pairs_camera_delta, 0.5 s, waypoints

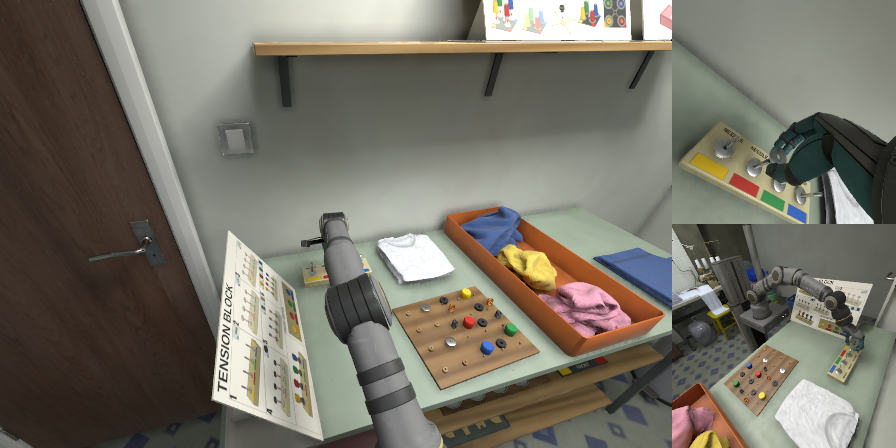R -25 100 902, 0 83 56, -6 -56 83, 21, tips 12 23 104, 20 57 106, 5 57 105. Base. Camera 1482, 0 -83 -56

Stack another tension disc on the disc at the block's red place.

position x=+0 y=+6 z=+2 grip=-15 thumb thumb_x=+1 thumb_y=+9 thumb_z=-3 index index_x=-1 index_y=-5 index_z=-2 middle middle_x=+0 middle_y=-5 middle_z=-2
